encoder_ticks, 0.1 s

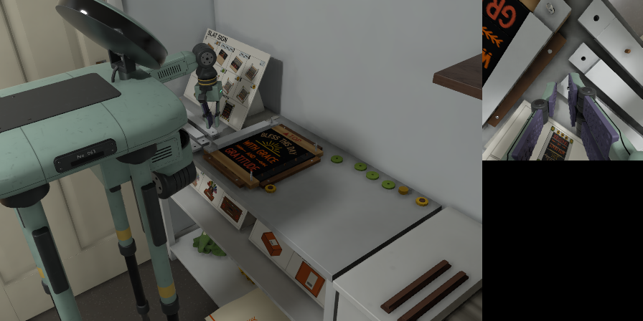R joints -103 105 72 113 68 98 124, 539 279 71, 3 -3 -100, -65 76 -4, 15. Torso joints 570. Base. Camera -187 -972 848, 46 70 -55, 81 -58 -5
880,3240,2865,3336,2819,3165,3464,15,570,0,0,2048

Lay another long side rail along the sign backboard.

838,3243,2867,3338,2819,3160,3397,15,570,0,0,2048
